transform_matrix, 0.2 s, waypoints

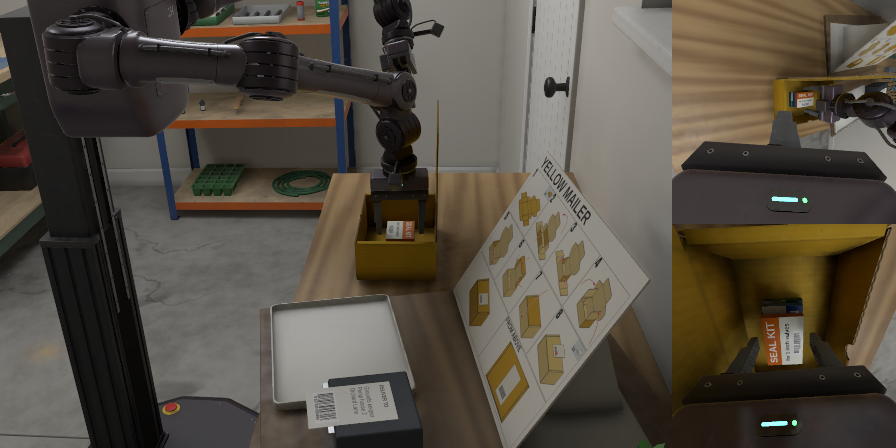R 566 2 58, 0 6 -100, -100 -6 0, 73. L 579 216 249, 19 -50 -85, -10 -87 49, 0. Base. Camera 640 -1331 728, -14 89 -44, 99 12 -5
right matrix: 0.056 -0.998 -0.001 0.566 -0.997 -0.056 0.055 0.002 -0.055 -0.002 -0.998 0.058; gripper: 0.073
left matrix: 0.977 -0.098 0.189 0.579 0.008 -0.869 -0.495 0.216 0.212 0.486 -0.848 0.249; gripper: 0.000
base: 0.000 0.000 0.000

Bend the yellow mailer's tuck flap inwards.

right matrix: 0.293 -0.956 -0.005 0.567 -0.953 -0.292 0.081 -0.006 -0.079 -0.019 -0.997 0.103; gripper: 0.071
left matrix: 0.977 -0.099 0.191 0.579 0.009 -0.869 -0.494 0.215 0.215 0.484 -0.848 0.249
base: 0.000 0.000 0.001
